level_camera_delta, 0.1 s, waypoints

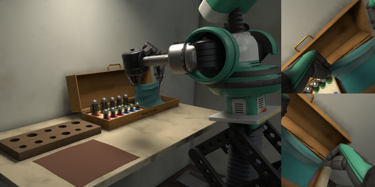R 120 271 1669, 0 100 -1, -82 1 58, 0, tips 13 41 126, 19 53 126, 3 51 126, -13 47 121, -28 49 109. L -17 270 1501, 0 100 0, 73 0 -68, 0, tips 13 -39 124, 20 -46 124, 4 -50 125, -13 -46 122, -28 -49 110. Base. Camera 1209, 0 21 98, 100 -2 0

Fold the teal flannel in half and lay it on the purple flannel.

R484527512500500500501t504524491i500484494m502493497r500500500l500500500 L485528512500499500501t504481493i500505497m501505497r500500500l500500500 B501500500
